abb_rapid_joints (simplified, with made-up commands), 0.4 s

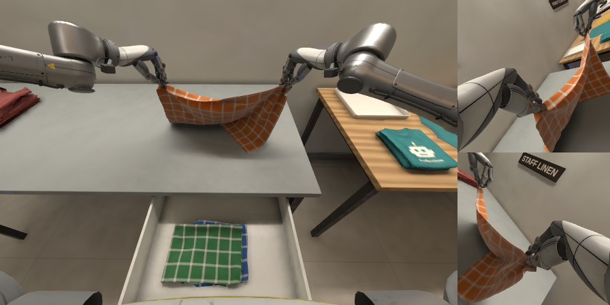R joints 59 69 -46 118 62 -45 33, 695 -195 1081, 31 23 -92, 74 55 39, 0, tips 17 42 136, 27 55 136, 6 54 137, -11 51 131. L joints 113 77 -126 109 46 2 62, 710 230 1082, 29 -26 -92, -69 61 -39, 0, tips 17 -42 135, 27 -55 136, 6 -55 136, -11 -52 132. Torso joints 667. Base. Head 0 49. Camera 134 0 1363, 66 0 -75, 0 -100 0
T_ROB_R: MoveAbsJ [58.6,69.5,-46.2,118.1,61.8,-45.0,32.9], v10, fine, tool0;
T_ROB_R: g_MoveTo 0.0;
T_ROB_R: Set_thumb [16.9,41.5,135.7];
T_ROB_R: Set_index [26.6,55.0,136.0];
T_ROB_R: Set_middle [6.2,53.6,136.6];
T_ROB_R: Set_ring [-11.4,51.3,130.9];
T_ROB_L: MoveAbsJ [112.5,76.9,-126.5,109.2,46.1,2.4,62.1], v10, fine, tool0;
T_ROB_L: g_MoveTo 0.0;
T_ROB_L: Set_thumb [17.1,-42.5,135.5];
T_ROB_L: Set_index [26.5,-55.3,136.1];
T_ROB_L: Set_middle [5.8,-54.5,135.9];
T_ROB_L: Set_ring [-11.4,-51.7,131.6];
Set_torso [667.2];
Set_base [0.0,0.0,0.0];
Set_head [-0.1,48.6];

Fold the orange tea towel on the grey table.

T_ROB_R: MoveAbsJ [58.7,76.2,-41.9,126.6,65.3,-42.8,35.8], v200, fine, tool0;
T_ROB_R: Set_thumb [19.7,64.1,126.9];
T_ROB_R: Set_index [22.5,42.8,130.9];
T_ROB_R: Set_middle [6.1,46.3,132.6];
T_ROB_R: Set_ring [-11.4,51.8,130.9];
T_ROB_L: MoveAbsJ [125.0,82.9,-137.7,112.8,39.8,10.3,67.5], v200, fine, tool0;
T_ROB_L: g_MoveTo 0.5;
T_ROB_L: Set_thumb [19.8,-64.0,127.5];
T_ROB_L: Set_index [22.1,-41.8,130.6];
T_ROB_L: Set_middle [5.6,-47.8,132.4];
Set_torso [666.2];
Set_base [0.2,-0.1,0.0];
Set_head [0.0,48.6];
